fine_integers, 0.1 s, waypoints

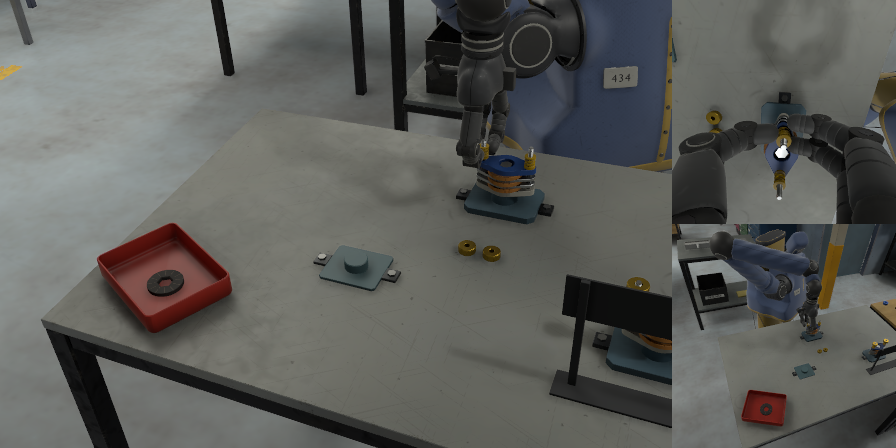R 440 -443 86, 0 1 -100, -81 58 1, 10, tips 0 -18 159, 15 13 159, -15 15 160. Base. Camera 1473 -818 773, -80 10 -59, 19 98 -8
44049,-44342,8612,-14382,27907,108,950,0,-1815,15868,1517,1290,15935,-1517,1481,16036,0,0,0

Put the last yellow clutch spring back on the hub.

44100,-44310,8341,-14358,27879,104,736,0,-1739,15781,1517,1387,16031,-1517,1329,15935,-2,3,0
